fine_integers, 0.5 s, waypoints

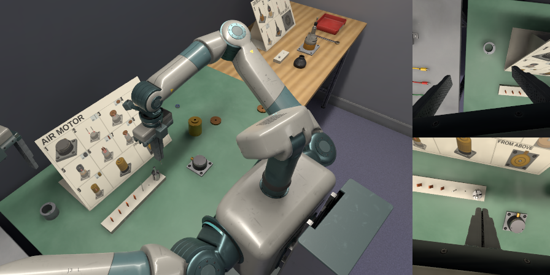R 453 65 1011, -1 0 -100, 17 -99 0, 1. L 568 454 1123, 0 0 -100, 40 -92 0, 128. Camera -106 389 1802, 48 -47 -74, -69 -72 1
45251,6549,101144,31301,2659,-155,140,56843,45438,112290,30744,6355,-20,12800

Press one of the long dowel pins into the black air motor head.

40834,-8847,97075,31222,2672,-481,0,56883,45419,112280,30802,6354,2,12800
